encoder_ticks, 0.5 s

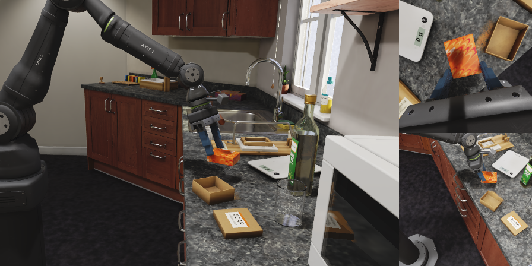R joints 14 34 85 -16 41 38, 616 -191 95, 30 -26 -92, -66 -75 0, 62. Camera 324 -1088 387, 25 93 -25, 97 -25 4
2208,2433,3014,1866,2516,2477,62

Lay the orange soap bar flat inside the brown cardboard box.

2263,2456,2996,1759,2598,2812,56
